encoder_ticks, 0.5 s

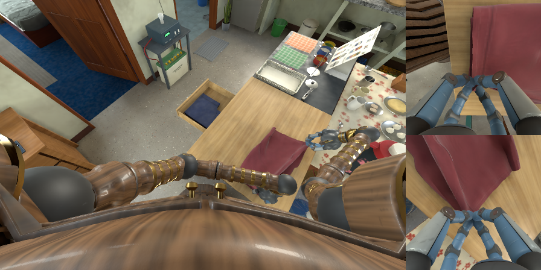R joints 72 26 -24 71 34 -100 -21, 504 -679 180, 23 34 -91, 90 -43 7, 2, tips 0 -13 175, 10 -2 173, 0 9 173, -11 0 174. L joints -33 29 -68 85 26 -96 -69, 190 -330 168, 0 0 -100, 98 18 0, 5, tips 0 14 175, 7 2 171, 1 -11 174, -14 -1 174. Torso joints 538. Base. Camera 96 -4 1077, 44 2 -90, 4 -100 0
2865,2344,1771,2858,2437,907,1809,2,0,-13,175,10,-2,173,0,9,173,-11,0,174,1667,2374,1279,3014,2346,955,1269,5,0,14,175,7,2,171,1,-11,174,-14,-1,174,538,0,0,2048

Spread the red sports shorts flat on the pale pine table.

2867,2353,1778,2809,2443,934,1779,0,0,0,167,-6,0,162,0,-8,162,7,0,162,1655,2375,1281,2991,2346,976,1270,0,0,2,167,-6,0,163,0,8,162,4,0,163,538,0,0,2048
